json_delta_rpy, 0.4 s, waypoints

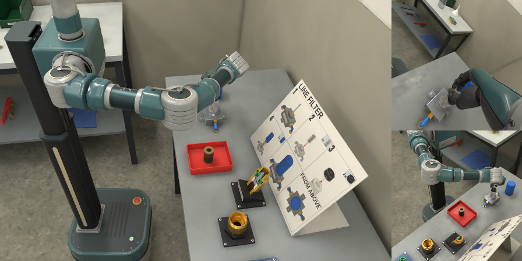R 496 94 121, -2 1 -100, -46 89 2, 6, tips 29 46 118, 24 66 126, 7 67 125, -10 42 60, -22 40 56. Base. Camera 424 -958 968, 1 71 -70, 100 0 1

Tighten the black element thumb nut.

{"arm": {"position": {"x": 9.7, "y": -5.0, "z": -3.5}, "rotation": {"roll": -0.5, "pitch": -0.8, "yaw": 17.0}, "grip": 0.55, "thumb": {"thumb_x": -18.9, "thumb_y": -37.6, "thumb_z": 5.4}, "index": {"index_x": 0.0, "index_y": 8.3, "index_z": -0.5}, "middle": {"middle_x": -0.2, "middle_y": 6.9, "middle_z": -0.2}, "ring": {"ring_x": 0.0, "ring_y": -0.7, "ring_z": 4.2}, "little": {"little_x": -0.1, "little_y": -0.1, "little_z": 2.8}}, "base": {"forward": 0.5, "left": -0.3, "turn_left": -0.1}}
